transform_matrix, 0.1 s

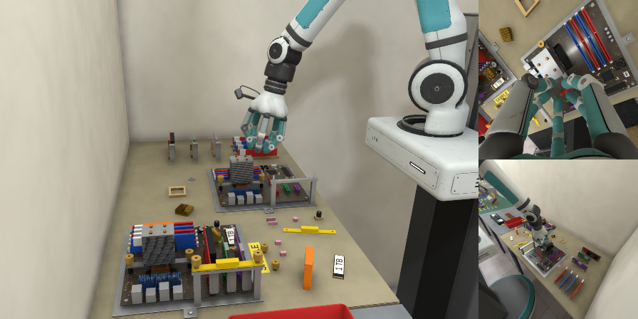R 424 -196 938, 25 7 -96, -97 3 -25, 27, tips 0 -22 147, 21 -6 147, 13 17 147, -13 17 147, -21 -6 147. Base. Camera 681 845 1332, -18 -91 -38, -98 19 1
matrix: -0.011 -0.967 0.255 0.424 -0.997 0.031 0.073 -0.196 -0.078 -0.253 -0.964 0.938; gripper: 0.027; thumb: 0.000 -0.022 0.147; index: 0.021 -0.006 0.147; middle: 0.013 0.017 0.147; ring: -0.013 0.017 0.147; little: -0.021 -0.006 0.147
base: 0.000 0.000 0.000

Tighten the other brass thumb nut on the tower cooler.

matrix: 0.380 -0.903 0.203 0.435 -0.925 -0.376 0.057 -0.196 0.025 -0.209 -0.978 0.939; ring: -0.013 0.018 0.147
